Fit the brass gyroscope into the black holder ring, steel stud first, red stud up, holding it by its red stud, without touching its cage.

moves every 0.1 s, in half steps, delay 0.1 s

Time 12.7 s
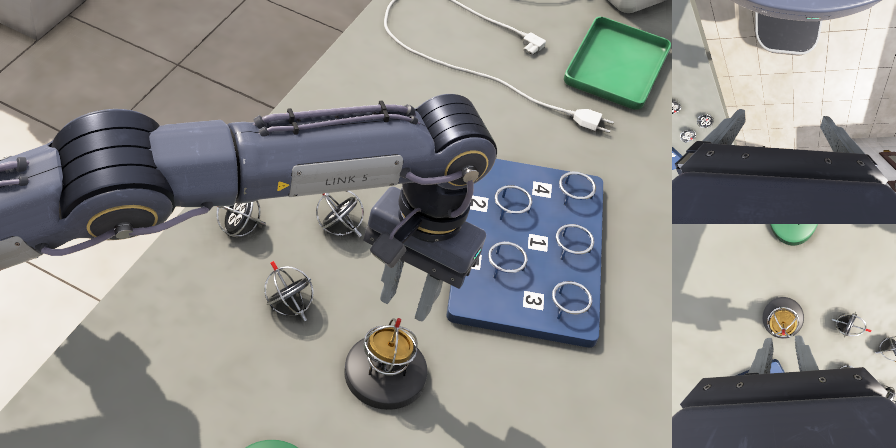C550 R533743426492599492414498550031e463677409 L395696487500600500421500562110e317627477

hold
hold
R496496499
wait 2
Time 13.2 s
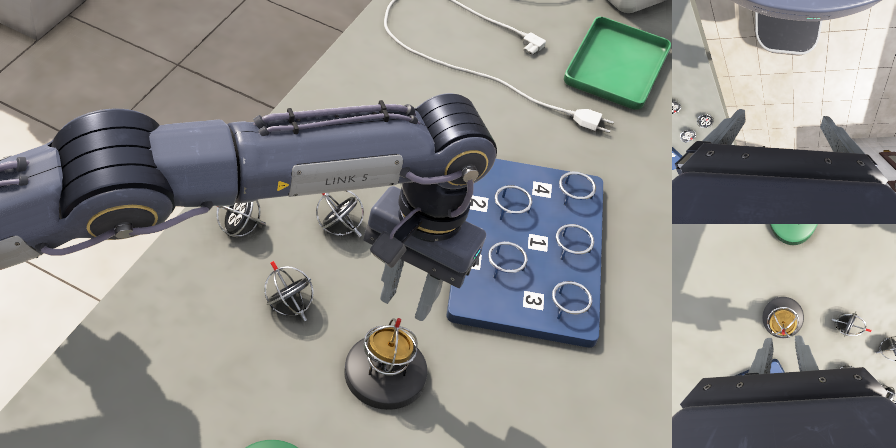C550 R533743426492599492414497550031e463677409 L395696487500600500421500562110e318627477

hold
R494508498
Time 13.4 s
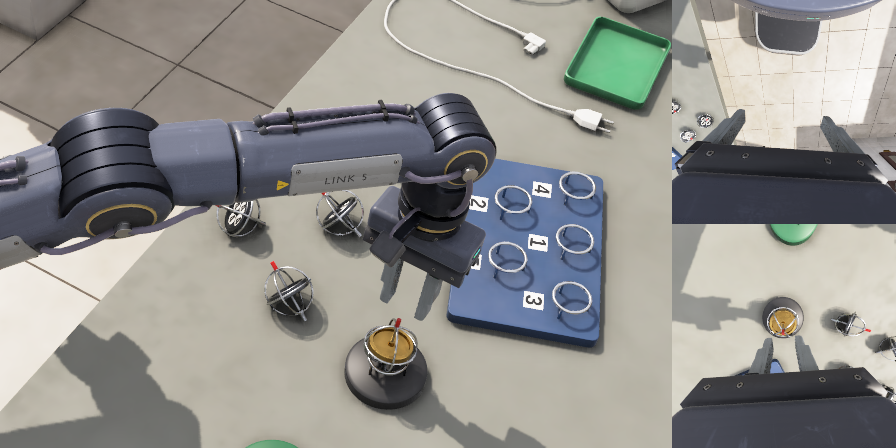C550 R533743426492599492414498550031e463677409 L395696487500600500421500562110e318627477

R493518496
R493520493
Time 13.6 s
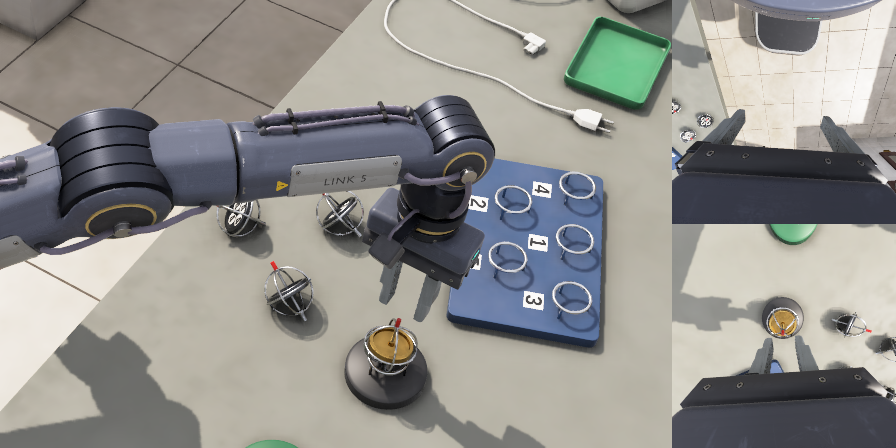C550 R533745425492599492414497550031e462677408 L395696487500600500421500562110e318627477

R494516494
R495512497
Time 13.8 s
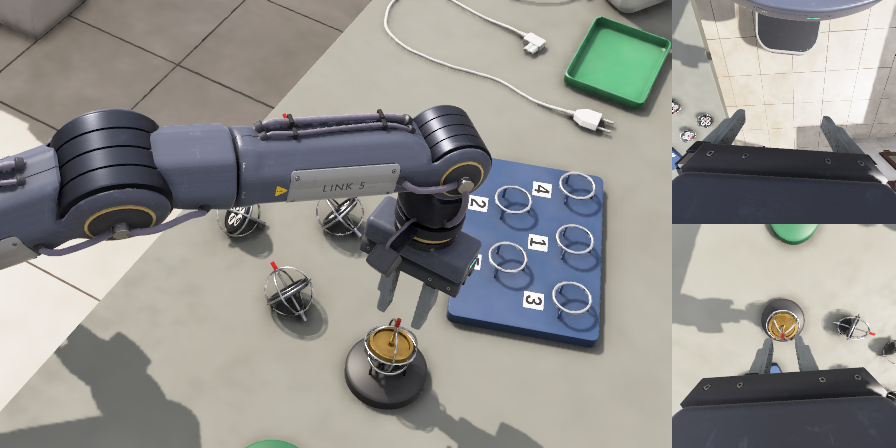C550 R532747425492599492414497550031e462676408 L395696487500600500421500562110e318627477

R496508499
R496504499
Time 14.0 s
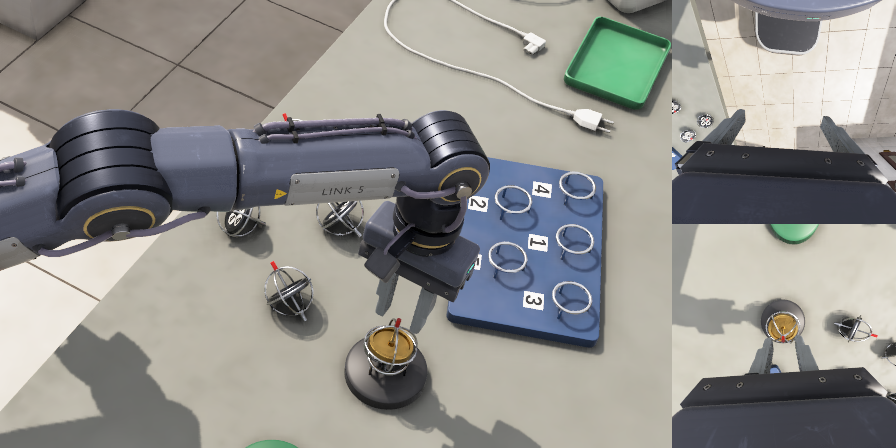C550 R532748425492599492414498550031e462676407 L395696487500600500421500562110e318627477

hold
hold
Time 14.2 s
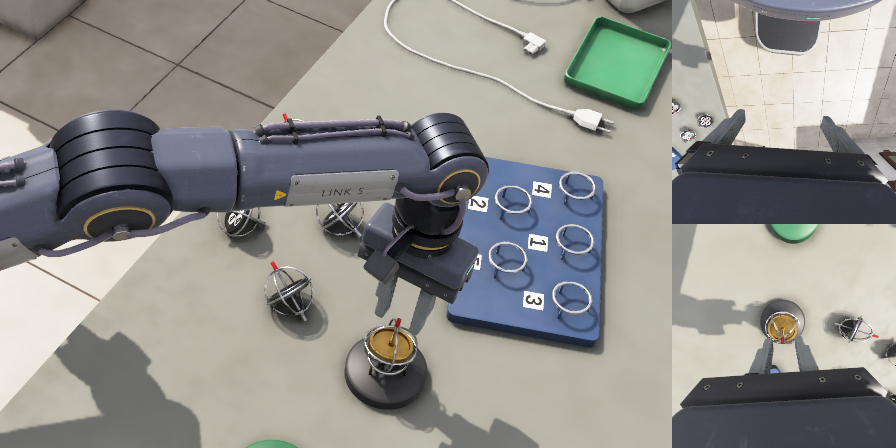C550 R532748425492599492414498550031e462676407 L395696487500600500421500562110e318627477

R497498498500500500469
hold
hold
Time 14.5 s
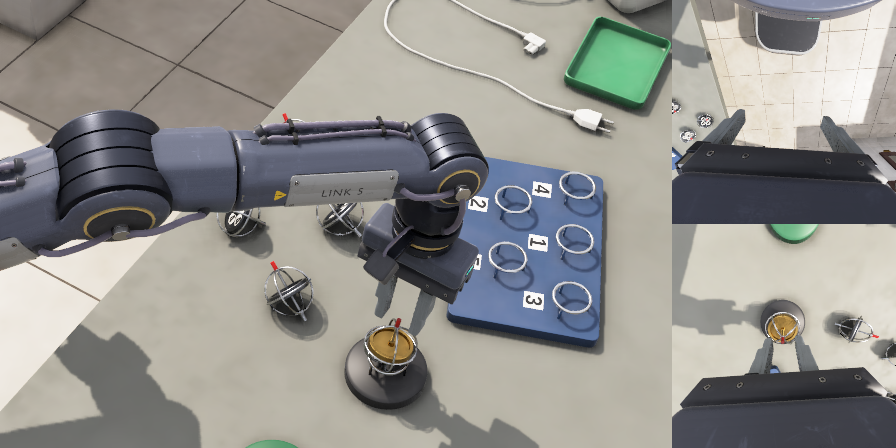C550 R532748424492599492414497550029e462676407 L395696487500600500421500562110e318627477

hold
hold
